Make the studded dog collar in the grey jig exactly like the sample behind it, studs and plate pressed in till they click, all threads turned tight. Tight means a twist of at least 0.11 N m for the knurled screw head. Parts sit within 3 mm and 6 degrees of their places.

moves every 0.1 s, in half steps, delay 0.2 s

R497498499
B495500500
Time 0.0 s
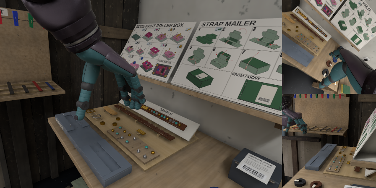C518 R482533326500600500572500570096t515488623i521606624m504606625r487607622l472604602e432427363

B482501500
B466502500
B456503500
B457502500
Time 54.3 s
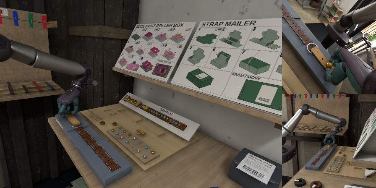C518 R418592429500600500452500413010t517529607i518564608m507543574r491540566l479539559e373514392

R502500499500620500500t501505497i501496497m500500497r499501498l500501498
R503500501500634500500t502509496i502493496r500500497l500500497
R503498501501638502500m500500497r500500497l501500497
R503498498501638502500t502509497i501491497m500500497r500500497l501500498
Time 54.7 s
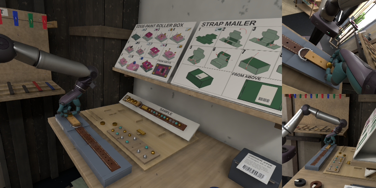C518 R418593429500600500417500444009t517530606i518563607m507543573r490540564l479539558e376514392

R503498498501638502500m500500497r500500497l501501498
R503498498500640500500m500500497r500500497l500500498
R503498498500640500500t501509496m500500497r500500497l500500498
R503498498502640499500e438450438
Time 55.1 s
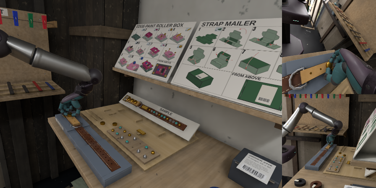C518 R418593429500600499402500520008t517530606i518563608m507543569r490540561l479540555e377510387

R502498496502638499500m500500497r500501498l500501498
R501498494502630499500t500507497i501493497
R501498494501594502500t500502499i500498499m500500501r499500500l500500501
R501498494501544502500t500499500i500501500r500499501
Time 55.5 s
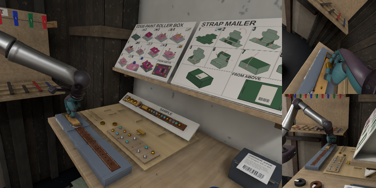C518 R419593429500600499446501584008t517530606i518563608m507544565r491540558l479540552e367502377

R501498497500474500500t501497500i500503500
R500498500501418497500
R498500501502382499500t500498500
R499500498501366502500m500500502r500500502l500500502
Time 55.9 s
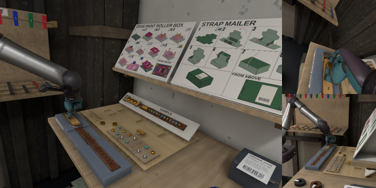C518 R419592429499600500463500593012t517528607i518566608m507544567r491540559l479540554e362498371

R498500497501362502500m500500505l500500503
R497498495501362502500m500500505r500500505l500500503
R495498496501362502500m500500504r499501504l500500503
R495498496499362503500m500500503r499501503
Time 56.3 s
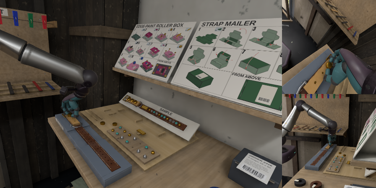C518 R418593429501600500409501543013t517527607i518566608m507543570r491540561l478540556e373505382

R498500497498362501500r500500502
R498500497498364501500r500500502l501500501
R497498495500364500500
R497498495500370500500t500505500i500495500l501499501
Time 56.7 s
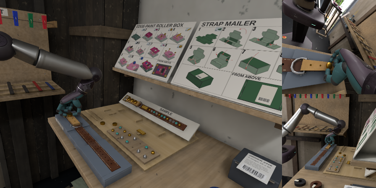C518 R418593429500600500406500465013t517527607i518566608m507543574r490540565l478540558e378512390

R498498497500406500500
R499498498500456500500t500500499i500495500
R501498497500526500500t500501499i500498499
R502498499500582500500t500505498i501495497m500500498r500500498l500500498
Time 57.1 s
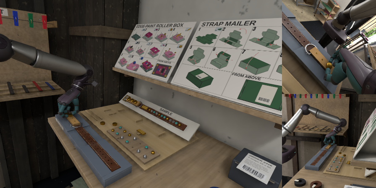C518 R417593428500600500448500415010t518529607i518563608m507543574r490540566l479539559e374514392

R503498501500618500500t501509496i502492495m500500497r500500497l500500497
R503498501498634501500t501509496m500500497r500500497
R502498499500638500500t501510496i501491496m500500497r500500497l501501497
R503498498500640500500m500500497r500500497
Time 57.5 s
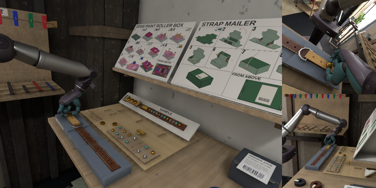C518 R418593429500600500417500444009t517529606i518562607m507543572r490540564l479539557e376514392

R503498498500640500500m500500497r500500497l501501498
R503498498501640502500i502490496m500500497r500500497l500500498
R503498498501640502500e453454445
R505498497502638499500m500500497r500501497l500500498
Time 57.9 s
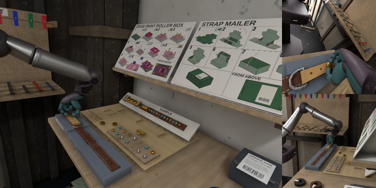C518 R418593429500600499402500520008t517530606i518563608m507543568r490540560l479540554e376510387

R505498497502638499500
R504498495502630499500t501507497i501492497
R504498495501594502500t500502499i500497499m500500501r500499501l500500501
R502498496500544500500t500499500i500501500m500500502
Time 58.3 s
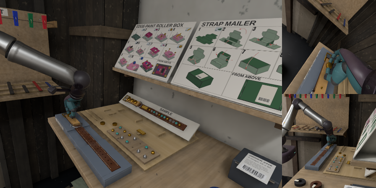C518 R419593429500600500446500584008t517530607i518563608m507544565r490541557l479540552e367502377

R501498497500474500500t499496500i500503499
R500498500502418499500
R500500500500382500500i500501500
R499500498500368500500t500501500i499501501m500500502r500500502l500500502
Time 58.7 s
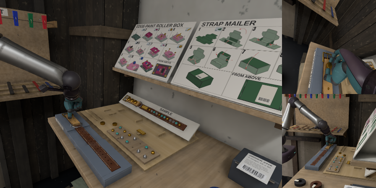C518 R419592429500600500463500593012t517527607i518565608m507543566r490540558l478540553e362498371

R498500497501362502500t501501500i500501500m500500505
R495498496501362502500i500501500m500500506r500500505
R497498495499362503500l500500502
R495498496499362503500m499500503r500501503
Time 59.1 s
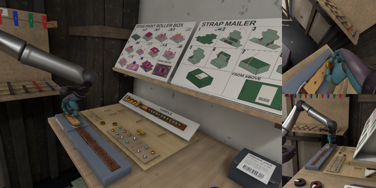C518 R418593429501600500410501543013t517527607i518566608m507543570r490539560l478540555e373505382

R497500495498362501500r500500502l500500502
R497500495500364500500m500500501r500500502
R497498495500364500500l500500502
R498498497498370501500l501499502
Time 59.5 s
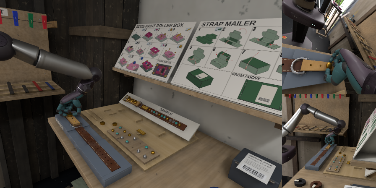C518 R418593429500600500406500465013t517527607i518567608m506543574r491540565l478540557e378512390

R498498497498406501500
hold
R501498497500482500500
hold
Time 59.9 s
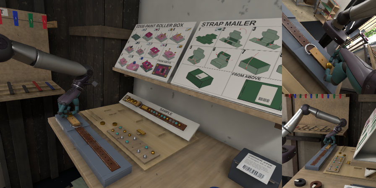C518 R417593428499600500448500415013t517527607i518567608m506543574r491540566l479539559e374514392

Rt500501499
hold
Rt500505500i500495500
hold
R501500497500524500500t500499500i500495500
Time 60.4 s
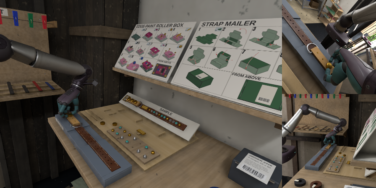C518 R418592428500600500452499413013t517527606i518567608m506543574r491540566l479539559e373514392

R499500498500566500500t500500499i500498499
R502500499500604500500t500505498i501495497m500500498r500501498l500500499
R503498501500628500500t501509497i501493496m500500497r500500497l500500497
R503498501500636500500t501509496i501492496m500500497
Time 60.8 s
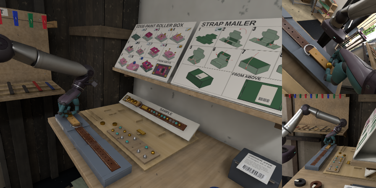C518 R417593428500600500435500424010t517528606i518563608m506543574r491540566l479539559e374514392

R503496501500638500500t502510496i502491496m500500497r500500497l501501497
R502496499501638502500m500500497r500500497
R503496498503638501500m500500497r500500497l501501498e472458456
R503498498502638499500m500500497r499500497l500500498
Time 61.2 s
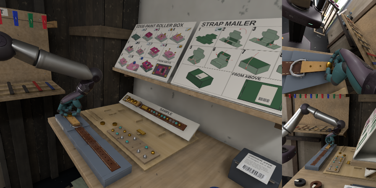C518 R418593429500600499400500491008t518530606i518563608m507543570r491540562l479540555e377512390

R502498496500638500500
R504498495500638500500m500500497r500501498l500500498
R504498495500638500500
R503496493502614499500t500504498i500495498m500500499
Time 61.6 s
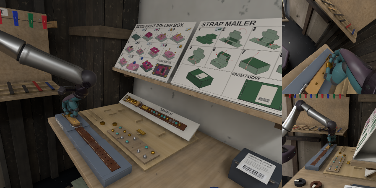C518 R418593429500600499424500565008t518530606i518563608m507543566r490540559l479540553e372505382

R501498494502572499500t499500500i500499500m500500502r500499501l500500501
R501498497502508499500t500498500i500502500
R500498500500444500500t500497500i500502499
R500498500500396500500
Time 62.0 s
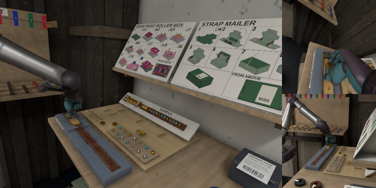C518 R419593429500600500473500596009t518530607i518564608m507543566r491540558l479540553e361498371

R497500499500372500500i500501500
R498500497501364502500
R495500496501362502500m500500501r500500501l500500501
R497498495499362503500
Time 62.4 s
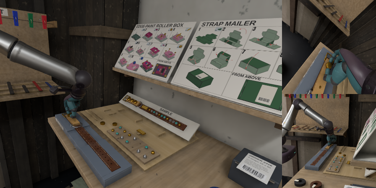C518 R419593429501600500426501567012t518527606i518566608m507543567r491539559l479540553e368502378

R497498495499362503500m500500504r500500503l501499502
R498498497498362501500m500500505r500501504l501498503
R498500497500362500500i499501500
R497498495500362500500m500500503r499500503l500500502
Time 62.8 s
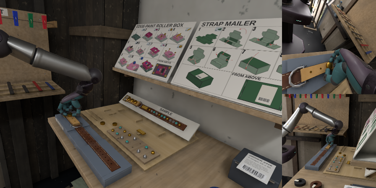C518 R418593429500600500400500494012t518527606i518566608m507543570r491539561l479539555e377510387

R497498495500364500500
R498498497498388501500t500505500i501495500m500500502r500500502l500501503
R498498497498428501500t500501500
R501498497500490500500t499500500i500495500
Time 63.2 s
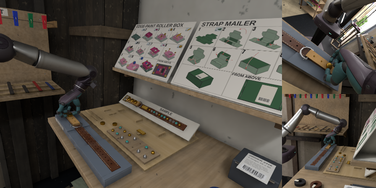C518 R418593428500600501434500425013t518527606i517567608m507543574r490540565l479539558e375514392

R499500498500556500500t499501499i500499499
R502500499500604500500t500506498i501496498m500500498r500500498l500500498
R503500501500628500500t501509496i501493496m500500497r500500497
R504498500500636500500t501509496i501492496m500500497l501500497
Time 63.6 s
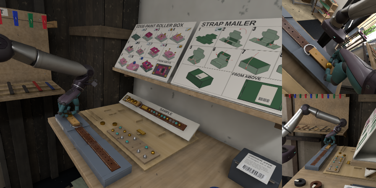C518 R417593428500600500435500424010t517528607i518563608m507543574r490540566l479539560e374514392

R504496500500638500500t501510497i501491496m500500497r500500497
R504496500500640500500m500500497r500500497l501500497
R503496498501640502500m500500497r500500497
R503498498501640502500m500500497r500500497l500500498e457454449
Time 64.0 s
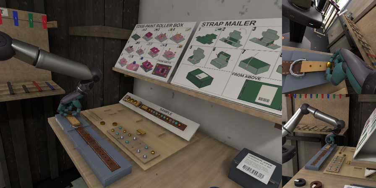C518 R418593429500600499401500489008t517530606i518563608m507543570r490540562l479539556e377512390

R503498498503640501500m500500497r500500497l500500498
R503498498502640499500
R504498495500638500500m500500497r499501498l500501498
R504498495500614500500t501505498i501495498m500500499r500501500l500500499
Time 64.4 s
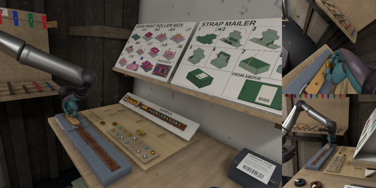C518 R418593429500600500423500564008t517530606i518563608m507543566r491540558l479539553e372505382

R503498493500572500500t499500500i500499500m500500501r500500501l500500501
R502498496502508499500t500498500i500502500m500500502
R501498497502444499500t500497500i500503500
R500498500500396500500
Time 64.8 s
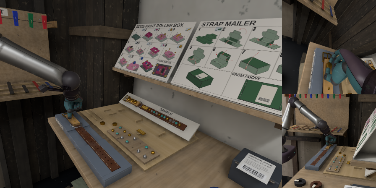C518 R419593429499600500472500596009t517530607i518564608m507543566r491540558l479540553e362498371

R498500501500372500500t500499500
R497500499501364502500m500500503r500500502l500500502
R495500496501362502500m500500505l501499503
R497498495499362503500m500500505r499501504l501498503
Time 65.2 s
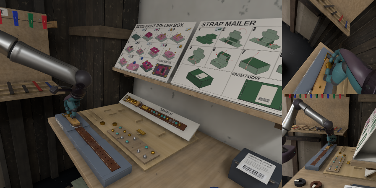C518 R419593429501600500426501567013t518527607i518566608m507543567r491540559l479540554e368502378

R497498495498362501500l500499502
R498498497498364501500m500500502r500501503l500500502
R497498495500364500500m500500502r500500502
R497498495501364502500r500500502l500500501
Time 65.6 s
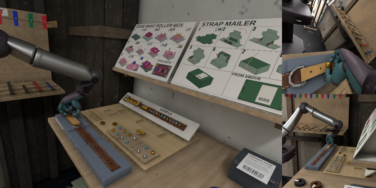C518 R418593429500600500400500494013t518527607i518566608m507543572r490541563l479538557e377510387

R497498495501362502500l500500501
R498500497498386501500r500500502
R499498498498428501500
hold
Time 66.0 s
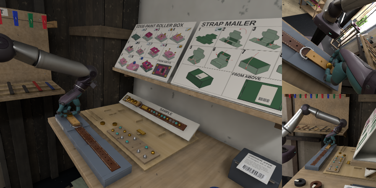C518 R418593428500600501434500425013t518527607i518566608m507543574r490541565l478538559e376514392

hold
hold
hold
Rt500505500i500495500
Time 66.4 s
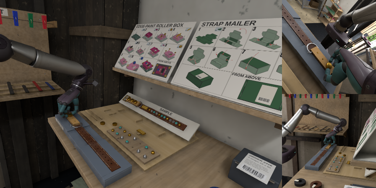C518 R418592428499600500452499412013t518527607i518566608m507543574r490541566l478538559e373514392

R500500496500508500500
R501500497500544500500t500501500i501495500
R501500497500586500500t500501498i500498498r500500499
R502500499500618500500t501506497i501495497m500500498r500500497l501501498
R503498501500632500500t501510496i501492496m500500497
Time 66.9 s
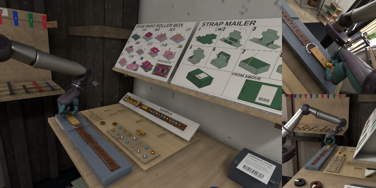C518 R417593428499600500446499416010t517529607i518563609m507543574r490541566l478538559e374514392

R503498501500638500500m500500497r500500497l501501497
R504498500500638500500t501510496i502491496m500500497r500500497
R504498500500638500500m500500497r500500497l500500498e479462461
R503498498500638500500m500500497r500500497l500500498
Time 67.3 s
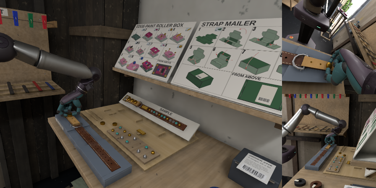C518 R418593429500600500404500471009t517530606i518563608m507543571r490541563l479540557e377513390

R505498497502640499500m500500497r500500497l500500498
R504498495502638499500
R504498495502638499500m500500497r500501497l500501498
R504498495500630500500t501507497i501493497r500501498
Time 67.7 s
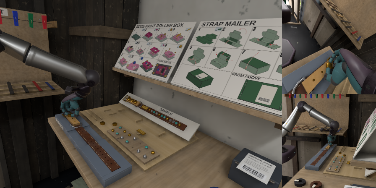C518 R418593429500600499412500548008t518530606i518563608m507543567r490541560l479540554e373506383

R504498495500594500500t500502499i500497499m500500501r500500501l501500500
R502498496500544500500t500499500i500501500l500499501
R501498497500474500500t500497500i500503500
R500498500502418499500l500500501e544530553
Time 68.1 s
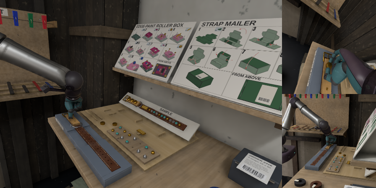C518 R419593429500600500467500594008t518530606i518563608m507543565r490541558l479540552e362498371

R500498500500382500500
R497500499501366502500m500500502r500500501l500500502
R496500498501362502500i499500500m500500504r500500503l500500503
R495500496501362502500m500500505r500500504l500500503
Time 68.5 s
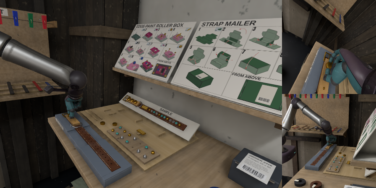C518 R419592429501600500441501581013t518527606i518566608m507543567r490541559l478540554e367501377

R497498495499362503500m500500505l500500503
R497498495498362501500r500500502
R497498495498362501500r500500502
R497498495500364500500l501500501
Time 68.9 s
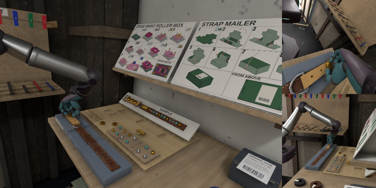C518 R418593429501600500401500514013t518527606i517566608m507543572r490541563l478540557e376509387

R497498495500364500500r500500502
R498498497498370501500t500505500i501495500l501499501
R498498497498406501500t500501500
R499498498498456501500t499500500i500499500
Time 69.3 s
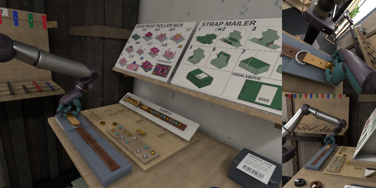C518 R418593428500600501420501440013t518527606i517566608m507543574r490541565l479540559e376514392

R502500499500526500500t499502498i500496497r500500499
R502500499500582500500t500507497i501493496m500500497r500500497l500501498
R503500501500618500500t501510496i502490495l500500497
R503498498500632500500m500500497r500500497l501500497
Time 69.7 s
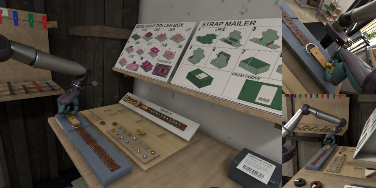C518 R417592428500600500446500416012t518528607i517565609m507543574r490541566l479539559e373514393

R503498498500638500500t501509497m500500497r500500497l501500498
R503498498500640500500m500500497l501501498
R503498498500640500500m500500497r499500497l500500498
R503498498501640502500m500500497l500500498
